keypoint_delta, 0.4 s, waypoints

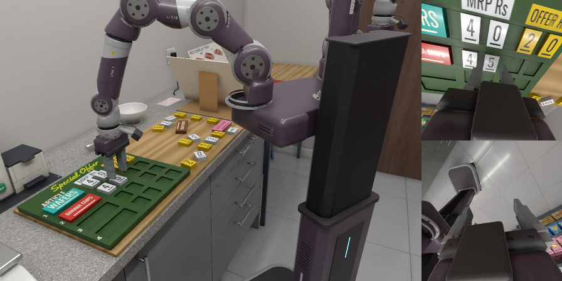R 606 269 1214, 0 100 0, 85 0 53, 94. L -297 514 846, 0 100 0, 45 0 89, 40. Base. Camera 1493, -1 44 90, 100 2 0

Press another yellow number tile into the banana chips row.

R501500501499500499499501499 L570481614500499501500499501 B500500500
